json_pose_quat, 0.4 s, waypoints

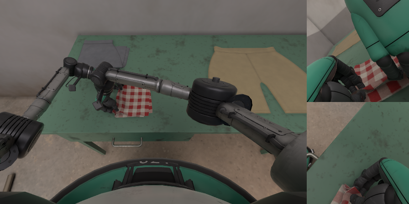R 376 175 830, 1 -43 -90, -2 90 -43, 0, tips 15 41 123, 21 56 125, 4 56 124, -13 51 122, -28 53 109. L 499 173 833, 1 -43 -90, -2 90 -43, 0, tips 16 -43 122, 21 -57 125, 4 -55 124, -12 -53 122, -27 -54 110. Base. Head 0 56. Camera 91 0 1371, 52 0 -86, 0 -100 0
{"right": {"position": [0.376, 0.175, 0.830], "rotation": [0.003, -0.011, 0.976, -0.220], "gripper": 0.000, "thumb": [0.015, 0.041, 0.123], "index": [0.021, 0.056, 0.125], "middle": [0.004, 0.056, 0.124], "ring": [-0.013, 0.051, 0.122], "little": [-0.028, 0.053, 0.109]}, "left": {"position": [0.499, 0.173, 0.833], "rotation": [0.002, -0.011, 0.975, -0.221], "gripper": 0.000, "thumb": [0.016, -0.043, 0.122], "index": [0.021, -0.057, 0.125], "middle": [0.004, -0.055, 0.124], "ring": [-0.012, -0.053, 0.122], "little": [-0.027, -0.054, 0.110]}, "base": [0.000, 0.000, 0.000], "head": [0.000, 0.979]}

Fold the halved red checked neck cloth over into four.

{"right": {"position": [0.376, 0.182, 0.828], "rotation": [0.003, -0.011, 0.972, -0.234], "gripper": 0.029, "thumb": [0.015, 0.024, 0.124], "index": [0.021, 0.069, 0.126], "middle": [0.004, 0.068, 0.125], "ring": [-0.012, 0.065, 0.122], "little": [-0.027, 0.070, 0.109]}, "left": {"position": [0.500, 0.181, 0.830], "rotation": [0.001, -0.012, 0.972, -0.235], "gripper": 0.029, "thumb": [0.015, -0.024, 0.125], "index": [0.021, -0.069, 0.125], "middle": [0.004, -0.069, 0.125], "ring": [-0.013, -0.066, 0.122], "little": [-0.029, -0.068, 0.110]}, "head": [-0.002, 0.976]}
